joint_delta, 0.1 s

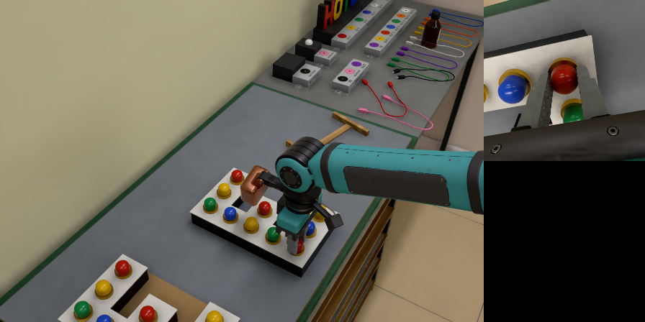R joints 1 2 111 0 67 -6, 654 -13 75, 1 0 -100, -7 100 0, 28. Camera 309 613 927, 46 -59 -66, -80 -60 -2

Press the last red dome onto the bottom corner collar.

R500505508500489500487
